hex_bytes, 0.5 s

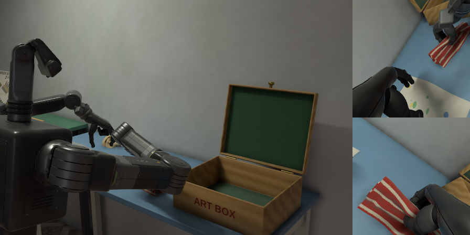R -119 581 1353, 0 100 0, 79 0 61, 16, tips 16 33 124, 20 64 125, 4 64 125, -12 69 121, -28 62 110. L -320 493 1501, 0 100 0, -96 0 -27, 60, tips 15 -9 125, 24 -84 125, 6 -84 126, -10 -40 66, -21 -39 59. Base. Camera 615, 0 25 97, 100 1 0

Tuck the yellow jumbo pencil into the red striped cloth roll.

800800800800800800FFF80080C8028007F17FE7FF7E77FF8008008007FE7F280180080080080080080060F800800800800800800800800800800800800800800800800800800
